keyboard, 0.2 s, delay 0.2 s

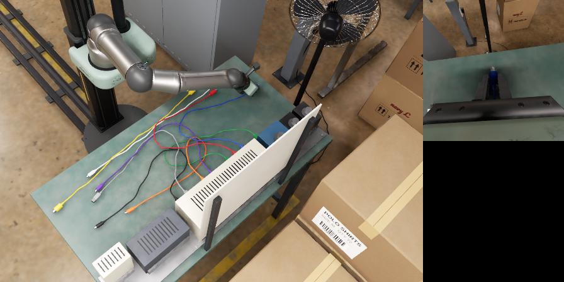R 286 1416 1111, 52 74 42, 63 0 -77, 16. Camera 2336, 6 86 51, 100 -7 0

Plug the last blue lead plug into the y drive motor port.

> d1 r30 s6 e4 x16
